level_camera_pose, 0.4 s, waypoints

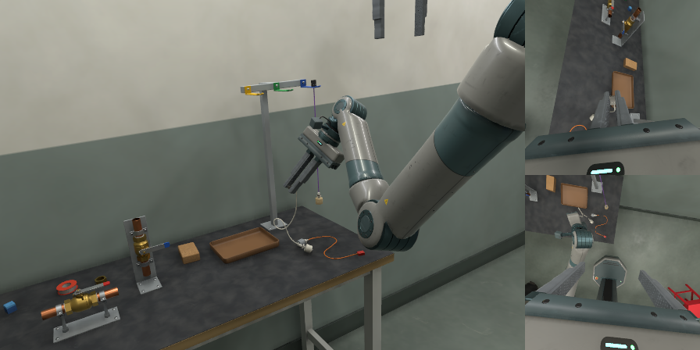R 350 -43 997, 0 100 0, 88 0 47, 128. L 51 342 1002, -63 77 9, -53 -52 67, 13. Camera 585, -3 29 96, 100 9 0
R587489499500600500588500547128 L513585501437577509447448567013

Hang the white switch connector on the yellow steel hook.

L520558505420552529493443582000
